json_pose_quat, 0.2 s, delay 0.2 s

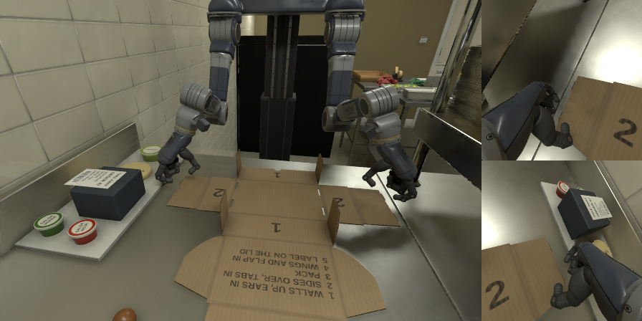R 533 -241 25, -13 17 -98, 59 -78 -21, 30, tips 16 16 107, 16 78 107, 6 44 74, -10 40 66, -22 39 60. L 510 305 25, -11 -17 -98, -53 -82 21, 29, tips 16 -16 107, 16 -77 108, 6 -44 74, -10 -40 66, -22 -39 59. Base. Camera 1102 37 404, -87 -16 -46, -18 98 0
{"right": {"position": [0.533, -0.241, 0.025], "rotation": [0.099, -0.943, -0.317, 0.034], "gripper": 0.030, "thumb": [0.016, 0.016, 0.107], "index": [0.016, 0.078, 0.107], "middle": [0.006, 0.044, 0.074], "ring": [-0.010, 0.040, 0.066], "little": [-0.022, 0.039, 0.060]}, "left": {"position": [0.510, 0.305, 0.025], "rotation": [0.100, 0.954, -0.281, -0.031], "gripper": 0.029, "thumb": [0.016, -0.016, 0.107], "index": [0.016, -0.077, 0.108], "middle": [0.006, -0.044, 0.074], "ring": [-0.010, -0.040, 0.066], "little": [-0.022, -0.039, 0.059]}, "base": [0.000, 0.000, 0.000]}

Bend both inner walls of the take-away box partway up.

{"right": {"position": [0.537, -0.241, 0.008], "rotation": [0.099, -0.942, -0.318, 0.033], "thumb": [0.015, 0.016, 0.107], "little": [-0.021, 0.039, 0.060]}, "left": {"position": [0.512, 0.300, 0.007], "rotation": [0.100, 0.954, -0.281, -0.030], "index": [0.016, -0.078, 0.108], "middle": [0.006, -0.044, 0.075], "little": [-0.021, -0.039, 0.059]}}
